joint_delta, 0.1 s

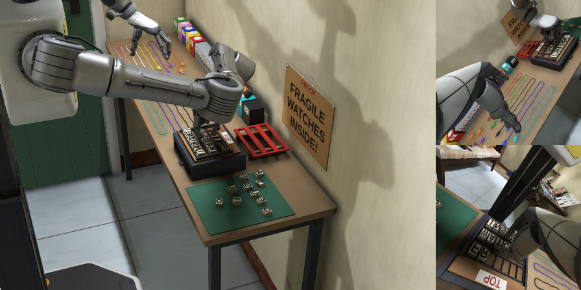R joints 68 20 -72 81 107 -96 -106, 514 12 103, -3 0 -100, -100 2 3, 15, tips 15 28 134, 17 72 135, 7 48 70, -11 46 61. L joints 12 106 -32 127 -102 28 -161, 425 360 237, 0 0 -100, -91 42 0, 104, tips 9 10 133, 25 -112 135, 6 -113 135, -11 -113 131. Torso joints 820. Base. Camera 38 -1388 1048, 29 78 -56, 94 -34 0

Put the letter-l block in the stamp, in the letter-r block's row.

R495565493545510488467499t500500500i499501500m500500505r500499506 L501501500500501501500500 B500500500
